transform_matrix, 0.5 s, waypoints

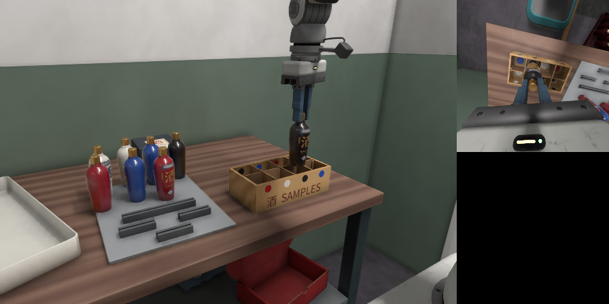R 525 -87 200, 0 1 -100, -30 95 1, 19. Base. Camera -11 407 363, 82 -46 -33, -49 -87 0
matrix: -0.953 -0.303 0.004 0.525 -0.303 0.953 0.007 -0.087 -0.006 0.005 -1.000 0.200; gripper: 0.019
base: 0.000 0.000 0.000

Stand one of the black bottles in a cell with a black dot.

matrix: -0.956 -0.294 0.010 0.525 -0.294 0.956 0.000 -0.087 -0.009 -0.003 -1.000 0.168; gripper: 0.000
